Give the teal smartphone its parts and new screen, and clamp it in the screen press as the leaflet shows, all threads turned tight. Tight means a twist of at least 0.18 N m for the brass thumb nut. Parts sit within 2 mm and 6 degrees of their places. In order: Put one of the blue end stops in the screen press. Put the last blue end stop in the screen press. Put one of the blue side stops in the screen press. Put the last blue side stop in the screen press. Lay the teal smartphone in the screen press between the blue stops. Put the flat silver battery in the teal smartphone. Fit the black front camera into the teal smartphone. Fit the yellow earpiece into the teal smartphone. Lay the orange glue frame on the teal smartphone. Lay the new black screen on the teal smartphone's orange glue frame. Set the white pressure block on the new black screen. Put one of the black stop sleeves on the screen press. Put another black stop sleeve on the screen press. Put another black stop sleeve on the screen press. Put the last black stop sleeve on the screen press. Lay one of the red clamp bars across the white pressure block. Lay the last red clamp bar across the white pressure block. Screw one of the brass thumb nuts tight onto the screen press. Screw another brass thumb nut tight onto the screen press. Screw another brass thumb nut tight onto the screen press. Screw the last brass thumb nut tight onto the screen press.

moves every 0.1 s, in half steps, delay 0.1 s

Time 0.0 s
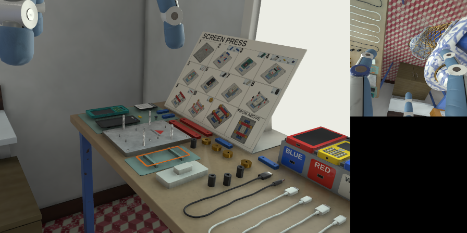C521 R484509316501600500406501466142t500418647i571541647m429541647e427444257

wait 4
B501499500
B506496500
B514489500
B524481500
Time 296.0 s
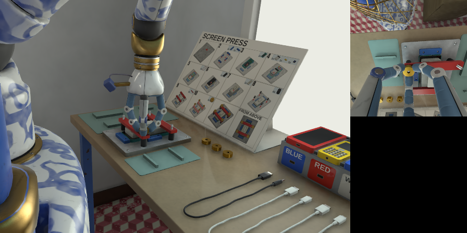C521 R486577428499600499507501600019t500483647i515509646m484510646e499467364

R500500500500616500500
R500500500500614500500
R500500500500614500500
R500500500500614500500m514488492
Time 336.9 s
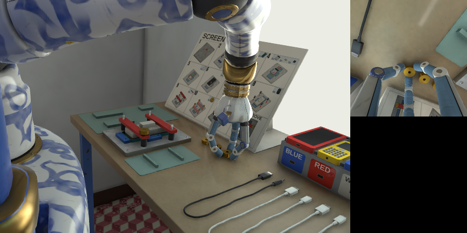C521 R539589425501600500442501581023t500482647i518510647m482510647e513495355

Rt500502499i499499499m501499499
Rt500505497i494496497m506497497
Rt500508496i490494495m510494495
Rt500509495i489493494m511493494
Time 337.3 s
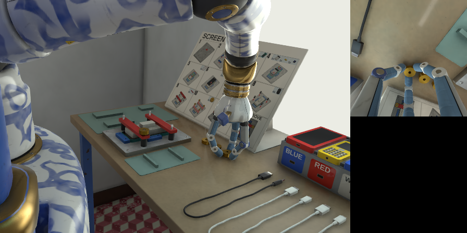C521 R539589425501600500442501581021t500484647i517510647m483510646e513495355

R498496501
R494480502m511494495
R489462505500494500500
R469458514500462500500
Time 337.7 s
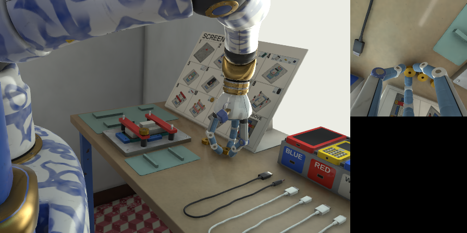C521 R538586426501600500441501581020t500485646i516510646m484509646e513494355

R450466520500430500500
R446474521500414500500
R450480520501408502500
R453484518501408502500
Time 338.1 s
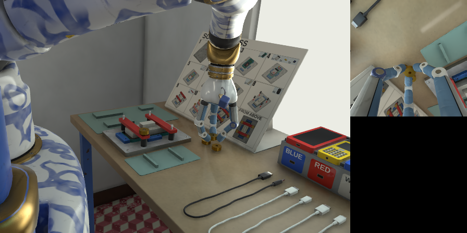C521 R528580430501600500409501541020t500485646i516510646m484509646e512490354

R455484518498408501500
R457484517498408501500
R457486517500408500500
R455486518500410500500e494482514
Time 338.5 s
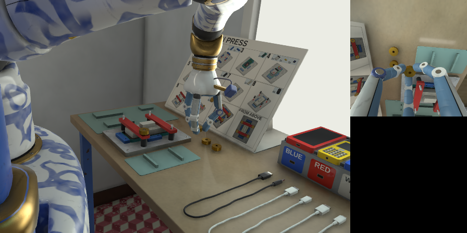C521 R519576434501600500404501474020t500485646i516510646m484509646e512490356

R452482521501410502500e493480519
R446480523501410502500
R446482521500416500500
R457496517500442500500
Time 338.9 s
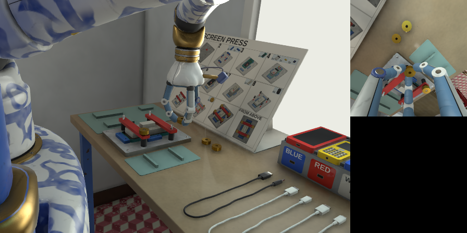C521 R508572438501600500441501419020t500485646i516510646m484509646e511487359

R474512510498472501500
R489512505501490502500
hold
hold
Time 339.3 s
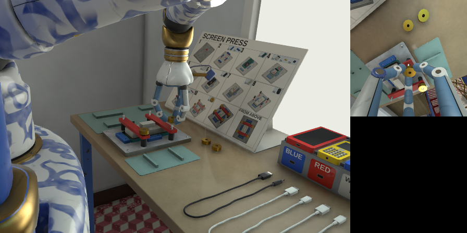C521 R503574440501600501459501409020t500485646i516510646m484509646e511489362

hold
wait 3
R501502502498500501500t500511495i485491492m516492492
R502506506497500503500t500512495m517492491
R502510506i484491491
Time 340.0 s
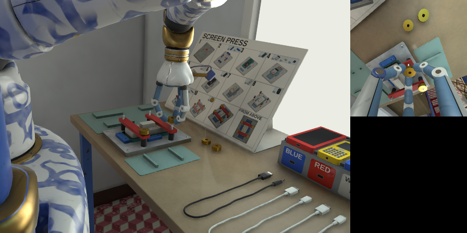C521 R503574440500600500458500409019t500485646i516510646m484509646e511489362

R501512502500500500500
R500512500
R500514500500502500500e496492507
R500510500500512500500e490478509
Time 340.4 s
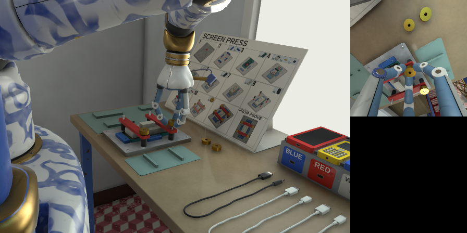C521 R503576441499600499458499409019t500485646i516509646m484510646e512491363

R500502500500526500500e491478505
R500500500500546500500
R502500499500568500500m515489491
R501502498500590500500i482494491
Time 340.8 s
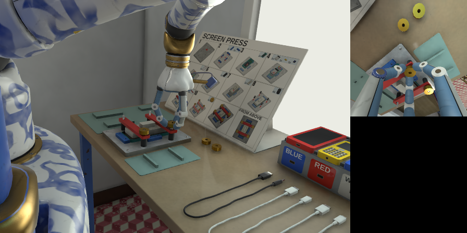C521 R503578441499600499442499419019t500485646i517508646m485511646e510487365

R501502498500606500500t500510495i483495492m512489492
R501500498500612500500t500511495i482495492m514488491
R499500496500614500500
R499500496500614500500e489480505
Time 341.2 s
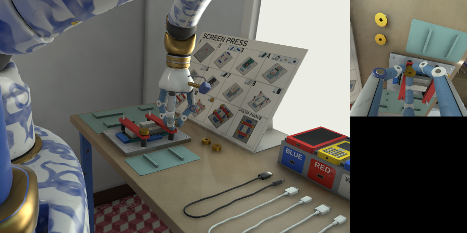C521 R504578440499600501402499479019t500485646i517508646m485511646e508481366

R499500498500614500500
R498502499500614500500
R498502499500614500500
R498500499501614502500
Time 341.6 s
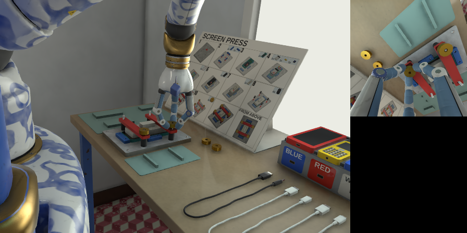C521 R504578440500600502420499560019t500485647i516509646m484510646e504475367

R496500499501614502500
R496502501500614500500
R496500501500614500500
R496500501500614500500
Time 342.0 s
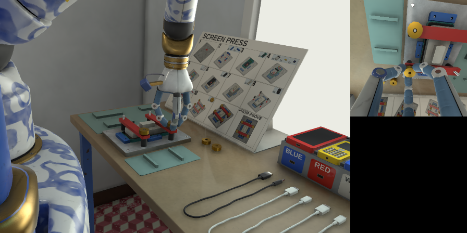C521 R503578439501600502491498600019t500485647i516509646m484509646e499469371

R496502501500614500500
R497500503500614500500e486488515
R499500502501614502500e496496507
R499500502501614502500e499500504
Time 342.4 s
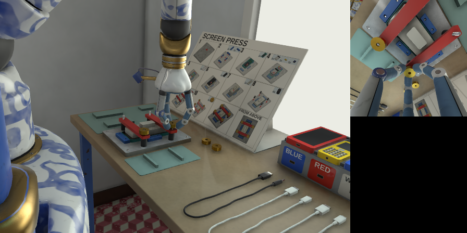C521 R502577440502600501569498572019t500485647i515510646m483509646e494464375

R499500502500614500500t500512494i485492492m517491491e502504501
R499500502500614500500e502504501
R501500502500614500500e498500507
R501500504500614500500e499502504
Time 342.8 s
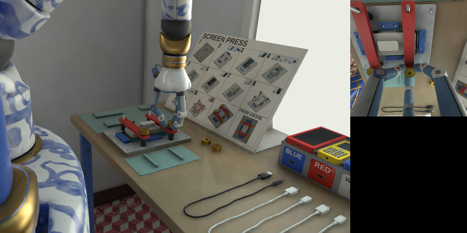C521 R502577440501600500600499496019t500485646i516510646m483509646e494464376

R501500504500614500500e506508500
R501500502500614500500
R501500502500608500500e484488517
R499500502500582500500
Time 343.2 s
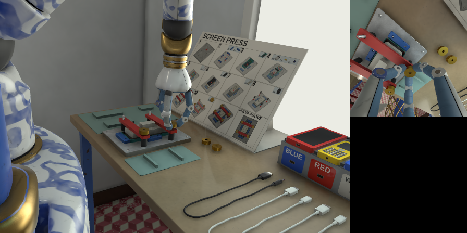C521 R503578441500600500563499422019t500485646i516510646m484510646e494464377

R499500502500552500500
R499500502500526500500
R498500501
hold
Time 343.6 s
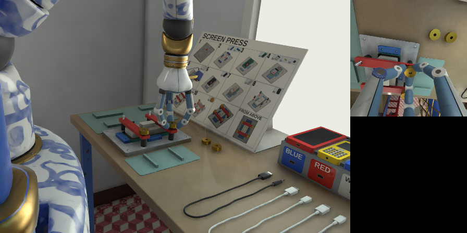C521 R503578441500600499524499403019t500486646i516510646m484510646e492462380

Rt500510495i483493491
Rt500508497i487495494m512492494
R498500501500496500500t500503499i495498498m504497498
R498500501500494500500t500499500i501500500m499500500
R498500501500490500500t500499500i501500500m499501500
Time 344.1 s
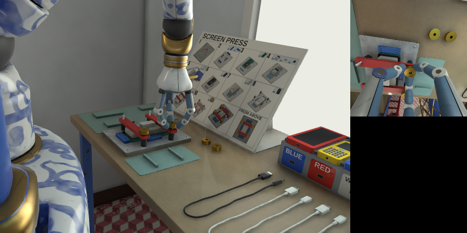C521 R503577441500600499524499403021t500485647i517510646m484511646e492462380

R498502501500484500500t500498500i501500500m499501500
R500502500500464500500t500498500i501501500m498501500
R502500499500442500500t500496500i503501500m497502500
R502498499500414500500
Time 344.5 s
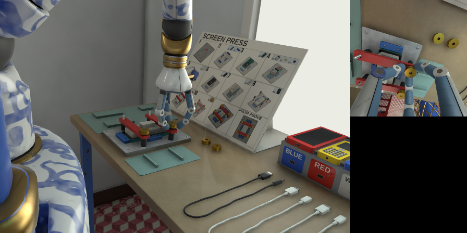C521 R503578441501600499544499410025t500483647i519512647m482512646e493463379

R501498498500392500500i501501500
R501500498500384500500i499500500
R501500498500382500500t500497500m500499500
R500500500500380500500i499499500
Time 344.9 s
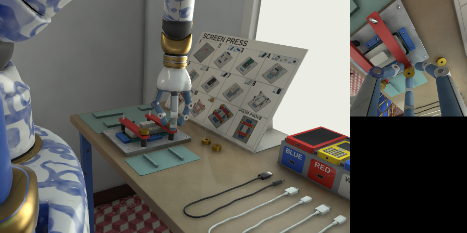C521 R503578441501600500595499467030t500480647i521512647m480513646e498467374

R500500500500380500500
R501500498500382500500t500499500m500499500
R501498498500382500500
R500498500500382500500
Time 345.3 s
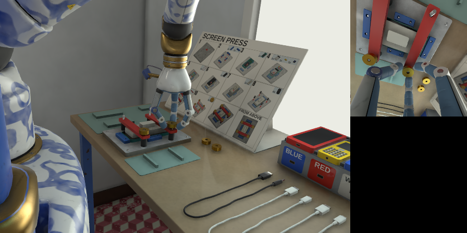C521 R503578440501600501585498553031t500477647i520512647m480512646e503473369

R500500500500380500500
R499500498500380500500
R501500498500382500500
R500500500500382500500
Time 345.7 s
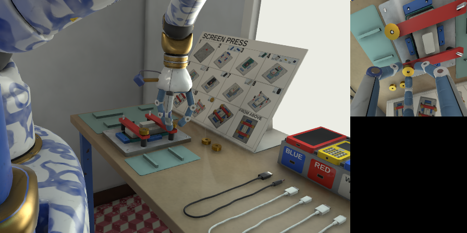C521 R503577440501600502512498599031t500477647i520512647m480512646e507480365

R500500500500380500500e517538488
R500500500499380498500
R502500499499382498500
R500500500498382501500e506514498
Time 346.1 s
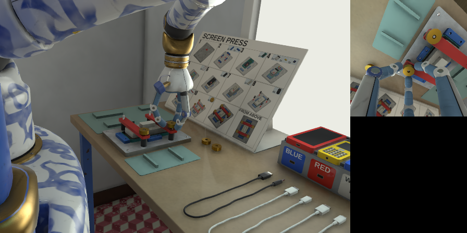C521 R503577440500600502431499572031t500477647i520512647m480512646e510487363

R500500500500380500500e501502502
R498500501500380500500
R500498500500380500500e497494505
R500498500500380500500
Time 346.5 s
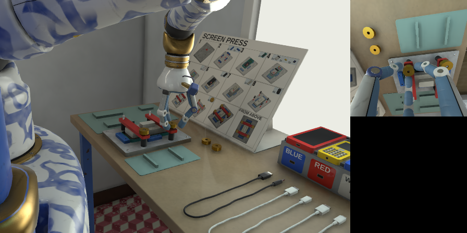C521 R503577440499600500400499492031t500477647i520512647m480512646e511489362

R500498500500380500500e501502502
R500500500500382500500e497496505
R500500500500388500500
R498500501500414500500
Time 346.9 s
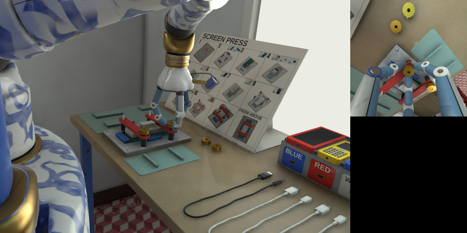C521 R503577440499600499443499418031t500477647i520512647m480512646e511489363

R500500500500448500500
R500500500500476500500
hold
hold
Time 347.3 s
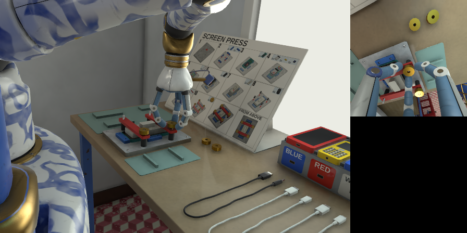C521 R503577440500600499474499403031t500477647i520512647m480512646e512491363

Rt500503500i497498500m502499500
R500498500500504500500t500505500i496497500m504498500
R500498500500510500500t500505500i495497500
R500500500500516500500t500505500i495497500m504498500
R500500500500534500500t500501500i499500500m501499500
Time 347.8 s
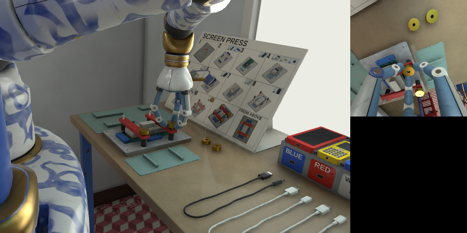C521 R503577440500600499470499404024t500481647i517509647m482510646e512490363

R500500500500558500500t500505497i493497496m505496497
R500502500500584500500t500510495i487493493m511493494
R500500500500604500500t500514493i483491490m516490491
R499500498500612500500m515491492
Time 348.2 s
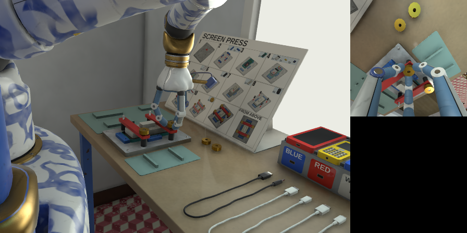C521 R503577440499600500435499424020t500482646i516509647m484510646e510488364

R499500498500614500500t500512494
R500498500500614500500
R498500501500616500500
R498500501500616500500
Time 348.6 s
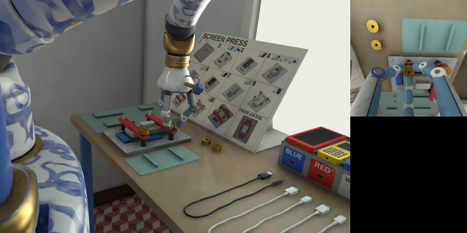C521 R503577440499600501400499498019t500483646i516508646m484509646e508481365

R498498501500614500500
R498498501500614500500
R498500501500614500500
R498500501500614500500
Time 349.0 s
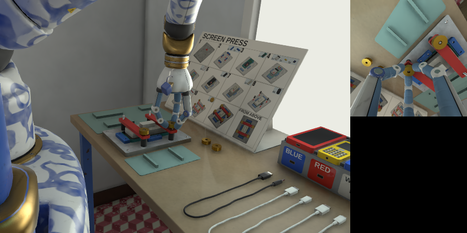C521 R503577440500600502433499575019t500482646i516508646m485508646e503474368

R498498501500614500500m514493492
R498500501500616500500
R498500501501616502500
R498500501501614502500
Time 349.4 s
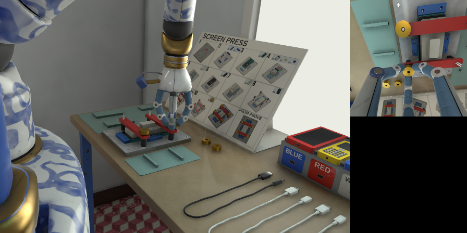C521 R503577440501600501512499599019t500482646i515508646m484508645e498468372

R499500502500614500500e482482516
R499498502500614500500e492492509
R501500502500614500500e497498505
R501500502500616500500e501500502
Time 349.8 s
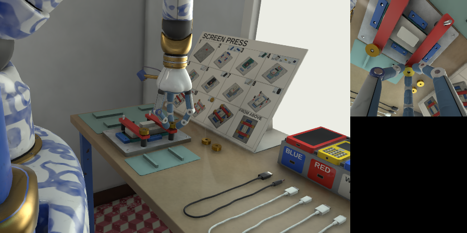C521 R503577440501600501583499556019t500483646i515509646m484509645e494464376

R501498502500616500500e504504499
R501500502500614500500e502504499
R499500502500614500500e499500502
R499500502500616500500m515494493e501500502
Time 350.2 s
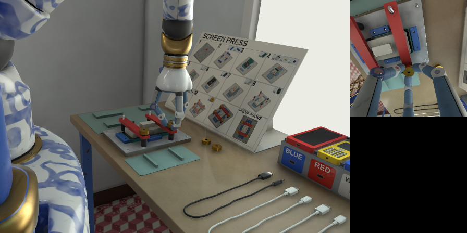C521 R503578440501600500597499475019t500483646i515509646m484509645e495464376

R501500502500610500500
R500500500500582500500
R498500501500552500500
R498500501500524500500
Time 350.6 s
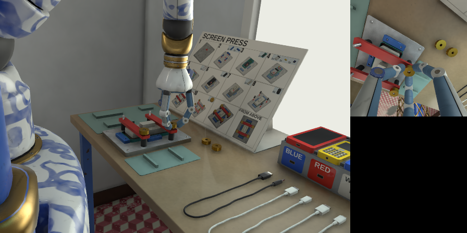C521 R503578440501600500553499415019t500483646i515509646m484510646e493463378

R500500500500508500500
hold
hold
R500500500500496500500t500506498i491495496m507496497
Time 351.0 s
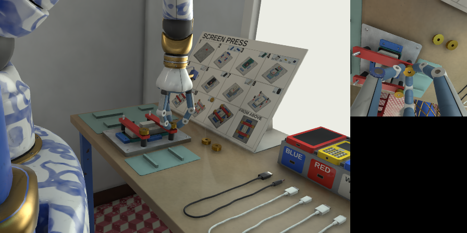C521 R503578440501600500542499409019t500484646i516509646m485510645e492462379

R500500500500494500500t500501500i499500500m501500500
R500500500500492500500t500499500i501500500m499501500
R500500500500486500500t500499500i501501500m499501500
R500500500500464500500t500498499i502501499m499501499
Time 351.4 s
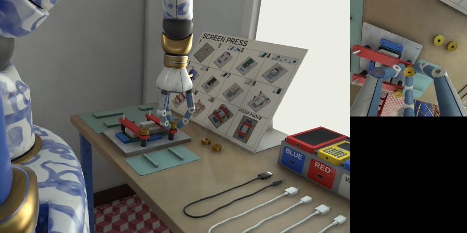C521 R503577440501600500546499411022t500482646i517510647m483511646e492463378

R500500500500442500500t500498500m499501500
R500500500500416500500t500498500i502500500m499501500
R501500498500396500500t500499500i501500500
R501500498500388500500t500498500
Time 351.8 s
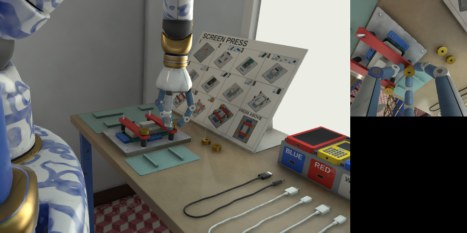C521 R503577440501600500578499437026t500480646i519511646m482512646e495465376

R500498500500388500500t500498500i501501500m499500500
R500498500500386500500
R502500499500386500500t500498501m499500501
R500500500500386500500m499500501
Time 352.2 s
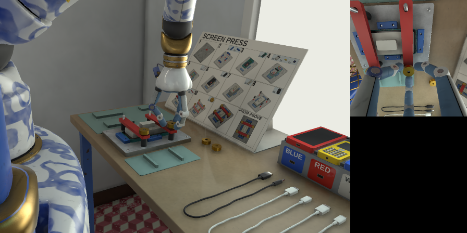C521 R503577440501600500599499516029t500478646i520511646m481512646e501470371

R500500500500386500500
R500500500500386500500
R500500500500386500500
R500500500500386500500
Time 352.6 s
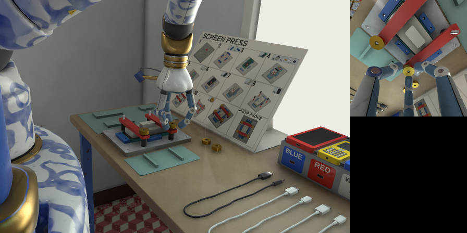C521 R503577440501600501553498585031t500477647i520512646m480512647e505477367

R500500500500386500500
R502500499500386500500e517534487
R500500500500386500500
R500500500500386500500
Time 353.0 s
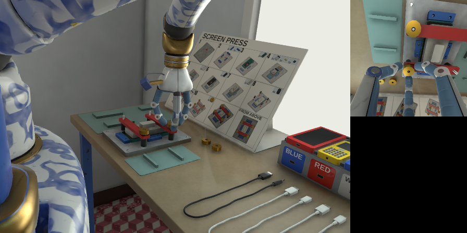C521 R503577440500600502471498596031t500477647i520512646m480512647e509484364

R500500500499386498500
R500500500500386500500
R500500500500386500500e501504504
R500500500500386500500
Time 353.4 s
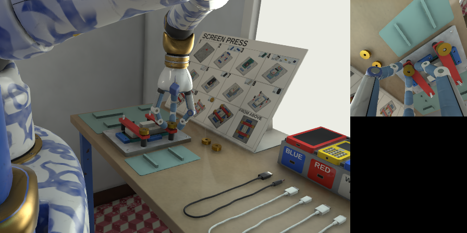C521 R503577440499600501409499541031t500477647i520512646m480512647e511489362

R498500501500386500500e499498504
R501500502500386500500e498496507
R501498502500386500500
R498500501500386500500e497494505
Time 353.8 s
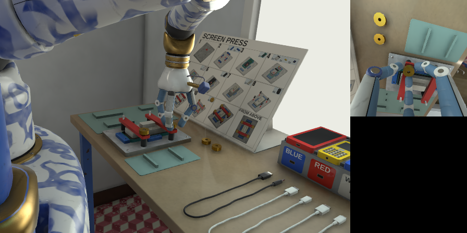C521 R503578440499600500409499459031t500477647i520512646m480512647e511489363

R500500500502392499500
R500498500502418499500
R500500500500448500500
R500500500500476500500
